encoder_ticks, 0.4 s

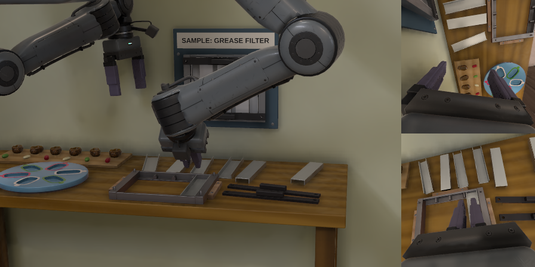R joints -6 53 -77 122 60 -43 -150, 291 -224 66, 70 -1 -71, -1 -100 0, 14. L joints 20 -10 -33 94 21 -114 87, 462 -22 200, -1 -11 -99, -95 31 -3, 94. Torso joints 589. Camera -1105 -565 460, 95 22 -23, 22 -98 -2
1983,2649,1177,3435,2735,1557,340,14,2273,1937,1671,3119,2283,750,3041,94,589

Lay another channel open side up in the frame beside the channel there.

2087,2688,1266,3389,2467,1483,555,14,2272,1937,1671,3118,2283,751,3041,94,589
